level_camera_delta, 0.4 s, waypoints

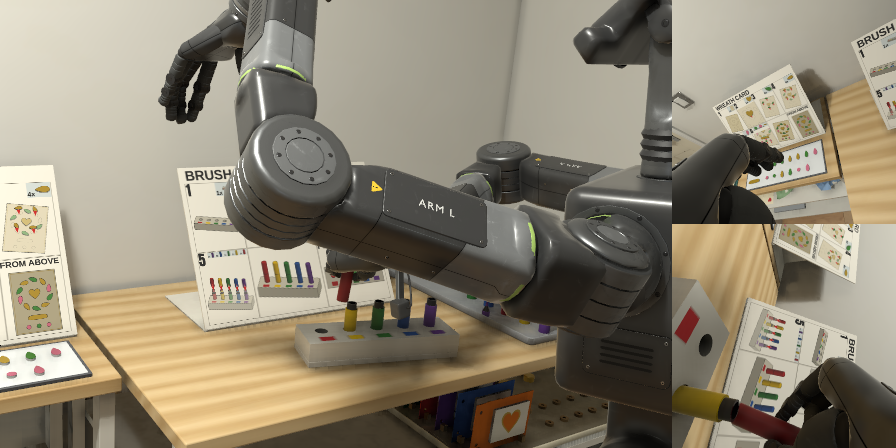R 51 417 1281, 0 56 83, -99 -10 6, 8, tips 16 30 124, 15 60 126, 7 45 63, -10 43 56, -22 42 51. L -134 126 975, 0 100 0, 81 0 -58, 96, tips 15 12 123, 21 -106 124, 4 -106 125, -13 -107 122, -28 -104 102. Base. Camera 543, 2 25 97, 100 -8 0

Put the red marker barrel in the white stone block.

R465519435521488489492t501508499i501491498m500500500r500500500l500500500 L500500500500500500500 B500500500
